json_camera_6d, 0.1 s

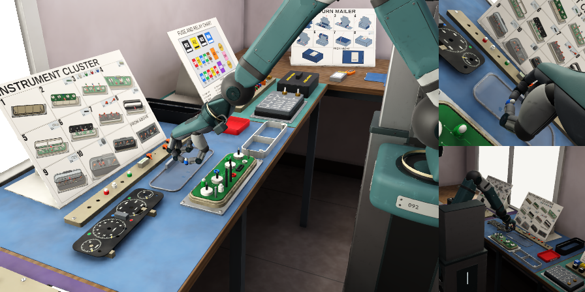R -81 44 984, -5 89 45, -94 -19 27, 1, tips 18 35 106, 18 57 108, 7 44 63. Base. Camera 514, -1 -90 -43
{"arm": {"position": [-0.081, 0.044, 0.984], "rotation": [-0.327, 0.408, -0.852, -0.944, -0.185, 0.273], "gripper": 0.001, "thumb": [0.018, 0.035, 0.106], "index": [0.018, 0.057, 0.108], "middle": [0.007, 0.044, 0.063]}, "base": [0.000, 0.000, 0.000]}

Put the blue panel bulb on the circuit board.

{"arm": {"position": [-0.035, 0.044, 0.990], "rotation": [-0.359, 0.406, -0.840, -0.932, -0.204, 0.300], "gripper": 0.000, "thumb": [0.018, 0.039, 0.104], "index": [0.019, 0.051, 0.105], "middle": [0.007, 0.045, 0.063]}, "base": [0.000, 0.000, 0.001]}
